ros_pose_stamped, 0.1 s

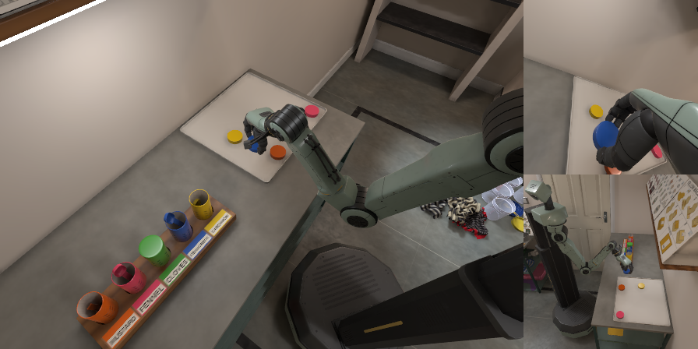R 479 335 139, 10 0 -99, 99 7 10, 52, tips 19 20 149, 31 91 150, 7 91 149, -14 52 68. Base. Camera -76 526 822, 52 -20 -83, -31 -95 4
pose: {position: {x: 0.4791, y: 0.3345, z: 0.1392}, orientation: {x: 0.682, y: 0.730, z: 0.036, w: 0.038}}
gripper: {position: 0.0515}
thumb: {thumb_x: 0.0194, thumb_y: 0.0201, thumb_z: 0.1488}
index: {index_x: 0.0311, index_y: 0.0910, index_z: 0.1498}
middle: {middle_x: 0.0075, middle_y: 0.0905, middle_z: 0.1494}
ring: {ring_x: -0.0136, ring_y: 0.0515, ring_z: 0.0676}
base: {forward: 0.0000, left: 0.0000, turn_left: 0.000}

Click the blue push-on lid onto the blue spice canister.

pose: {position: {x: 0.4467, y: 0.3909, z: 0.1541}, orientation: {x: 0.640, y: 0.767, z: 0.044, w: 0.034}}
gripper: {position: 0.0369}
thumb: {thumb_x: 0.0231, thumb_y: 0.0659, thumb_z: 0.1339}
index: {index_x: 0.0287, index_y: 0.0667, index_z: 0.1439}
middle: {middle_x: 0.0071, middle_y: 0.0683, middle_z: 0.1424}
ring: {ring_x: -0.0136, ring_y: 0.0516, ring_z: 0.0676}
base: {forward: 0.0000, left: -0.0001, turn_left: 0.000}
